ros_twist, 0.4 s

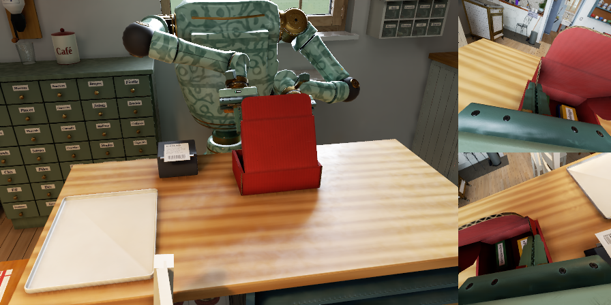R 491 -26 164, 70 -4 -72, -11 -99 -5, 2. L 489 172 152, 93 6 -37, 9 -99 5, 2. Base. Camera 1466 -201 593, -88 13 -45, 15 99 -2

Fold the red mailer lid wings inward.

right_twist: {linear: {x: -0.042, y: 0.003, z: -0.054}, angular: {x: 0.01, y: -0.55, z: -0.03}}
right_gripper: {position: 0.024}
left_twist: {linear: {x: -0.037, y: -0.003, z: -0.054}, angular: {x: -0.02, y: -0.54, z: 0.02}}
left_gripper: {position: 0.000}
cmd_vel: {linear: {x: 0.000, y: 0.000}, angular: {z: 0.000}}
